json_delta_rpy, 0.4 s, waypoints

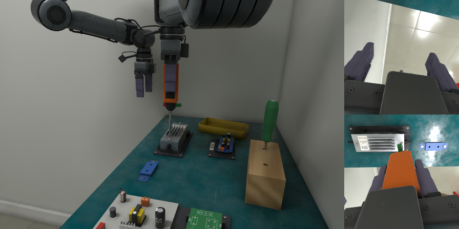R 156 -17 208, 1 0 -100, -58 -82 0, 46. L 216 294 127, 0 0 -100, -69 -72 0, 94. Base. Camera -185 -580 326, 50 81 -30, 86 -52 2

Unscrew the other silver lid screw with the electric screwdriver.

{"right": {"position": {"x": 0.9, "y": -0.6, "z": -6.0}, "rotation": {"roll": 0.3, "pitch": -0.1, "yaw": -0.3}, "grip": 0.39}, "left": {"position": {"x": 0.3, "y": 0.1, "z": -0.2}, "rotation": {"roll": 0.4, "pitch": -0.1, "yaw": 0.4}}, "base": {"forward": 0.0, "left": 0.1, "turn_left": 0.0}}
